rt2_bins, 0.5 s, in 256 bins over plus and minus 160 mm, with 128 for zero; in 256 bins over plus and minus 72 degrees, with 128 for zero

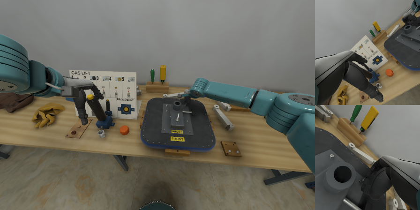R 664 -179 872, 0 0 -100, 100 -7 0, 0, tips 17 34 106, 19 55 108, 7 44 66. L 416 225 1081, 0 0 -100, -100 0 0, 96, tips 15 12 123, 21 -106 124, 4 -106 125. Base. Camera 162 1 1338, 72 1 -69, 1 -100 0

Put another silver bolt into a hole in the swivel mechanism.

0 128 128 116 128 128 128 254 128 128 128 128 128 128 128 128 128 128 128 128 128 128 128 0 128 128 128 128 128 128 128 128 128 128 128 128
